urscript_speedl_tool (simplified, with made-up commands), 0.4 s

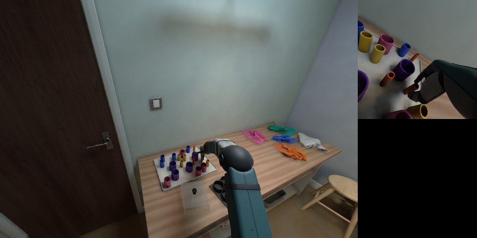R 184 692 713, 0 100 3, 3 -3 100, 14, tips 15 27 124, 16 67 125, 7 44 74. Base. Camera 1530, 0 44 90, 100 0 0

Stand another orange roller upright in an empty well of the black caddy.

speedl(in_tool([0.000, -0.001, 0.001, 0.00, 0.00, 0.00]), a=5)
rq_move(236)
set_thumb([0.000, 0.013, 0.000])
set_index([0.000, -0.009, 0.000])
set_middle([0.000, 0.000, 0.000])
set_base([0.000, 0.000, 0.000])
